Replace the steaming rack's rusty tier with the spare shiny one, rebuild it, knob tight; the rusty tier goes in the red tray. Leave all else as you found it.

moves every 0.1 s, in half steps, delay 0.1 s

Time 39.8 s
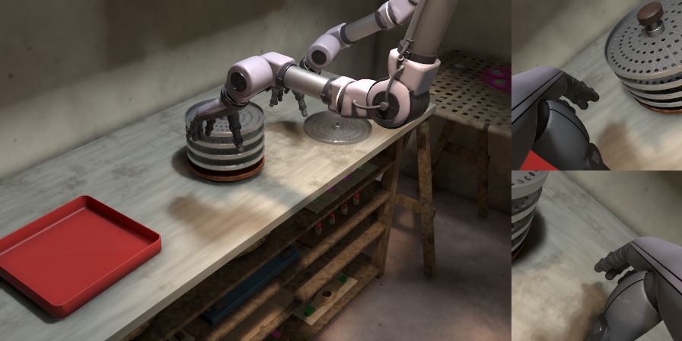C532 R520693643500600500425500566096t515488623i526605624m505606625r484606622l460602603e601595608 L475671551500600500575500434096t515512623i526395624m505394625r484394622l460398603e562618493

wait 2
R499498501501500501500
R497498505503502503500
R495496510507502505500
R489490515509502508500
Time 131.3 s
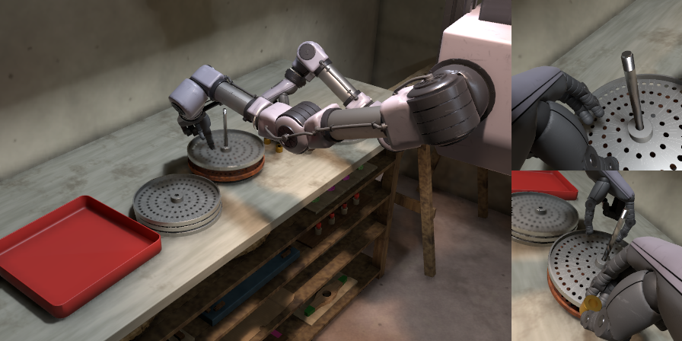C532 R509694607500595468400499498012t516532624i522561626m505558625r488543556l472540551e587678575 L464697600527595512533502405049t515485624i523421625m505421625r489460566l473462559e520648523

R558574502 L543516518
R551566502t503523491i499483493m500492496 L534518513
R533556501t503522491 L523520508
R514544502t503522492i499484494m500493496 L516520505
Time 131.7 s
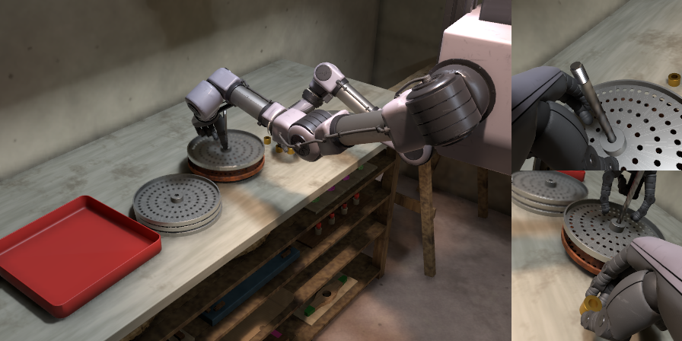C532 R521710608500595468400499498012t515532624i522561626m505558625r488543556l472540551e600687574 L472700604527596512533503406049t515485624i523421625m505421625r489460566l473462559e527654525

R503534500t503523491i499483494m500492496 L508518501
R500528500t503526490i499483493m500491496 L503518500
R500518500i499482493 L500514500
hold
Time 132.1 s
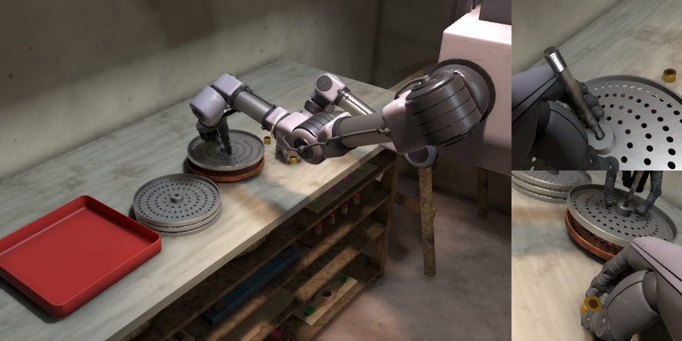C532 R522717608500595468400499498012t515532624i522561626m505558625r488543556l472540551e604689573 L474704605527596512533503406049t515485624i523421625m505421625r489460566l473462559e529656525

hold
hold
Rt502516495i499489497m500494498 L500504497t500497500i500503500m500503500
Rt500503499i500498499m500499499 L500506497t500494500i499506500m500506500
Rt500499500i500501500m500501500 Lt500490500i499509500m500509500
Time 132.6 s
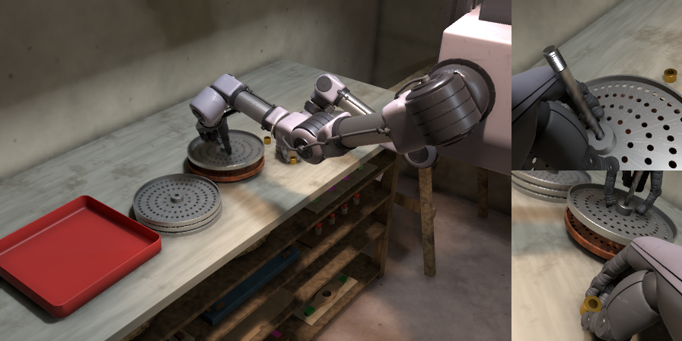C532 R522717608500595468400499498013t515532624i522561626m505558625r488543556l472540551e604689573 L474704605527596512533503406047t515485624i523423626m505422625r489460566l473462559e529656525

Lt500489500i499511500m500512500
Rt500500499i500501500m500502500 Lt500490500i499511500m500512500
Rt500500499i500501500 Lt500490500i499506500m500511500
Rt500497500i500504500m500505501 Lt499503500i500503500m500505500
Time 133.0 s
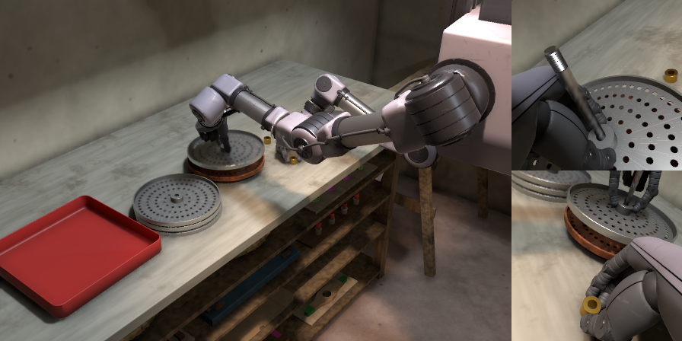C532 R522717609500595468400499498016t515529624i522563626m505559624r488543556l472540551e604689573 L473704605527596512533503406027t516476625i522434626m505433626r489460566l473462559e529656525

Rt500493500i501507499m500511501r500498504l500498503 Li500501499m500507499
Rt500490501i501510500m500517501r500497506l501497505 Lt500491498i500506498m500504498
Ri501509500m500519501r500497507l501498506 Lt502478495i499510497m500507497r500499498l500500498
Rm500515500r500499505l500499505 Lt503468490i499514496m500511495r500500497
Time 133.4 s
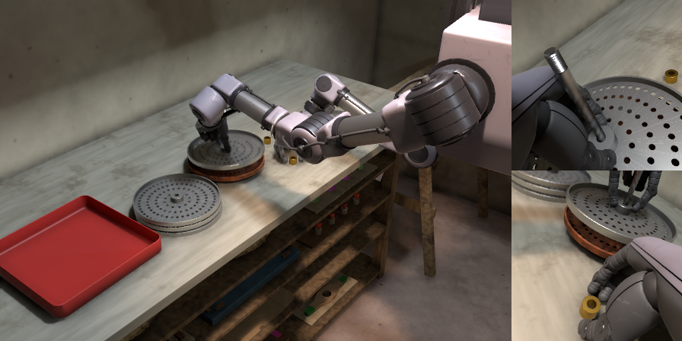C532 R522717609500595468400499498034t515522624i523571626m505571625r489541561l473538554e604689573 L474704605527596513533503406025t515476625i522436625m505436625r489460566l473462559e529656525

Rm500510500r500500504l500500504 Lt503468489i499515495m500513495l500500497
Lt503470489i499517494r500500497
Rm500501501 Lr500500497l500500498
Rm500499501 Ll500500498
